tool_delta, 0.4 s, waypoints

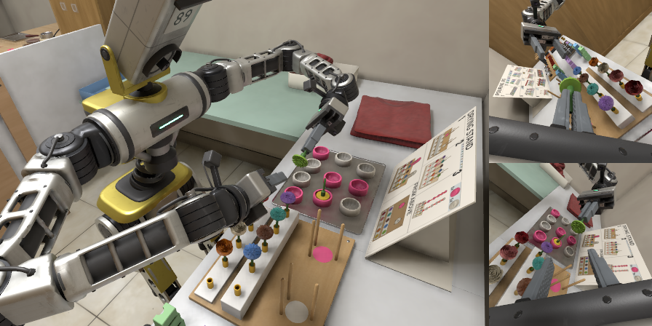R 34 428 490, 54 38 75, 64 -76 -8, 54. L 134 433 632, -55 37 -75, -28 77 58, 5. Base. Camera 1489, -2 60 80, 100 4 0

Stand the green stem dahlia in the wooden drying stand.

R501537506472519500500 L510447544528518500501 B500500500
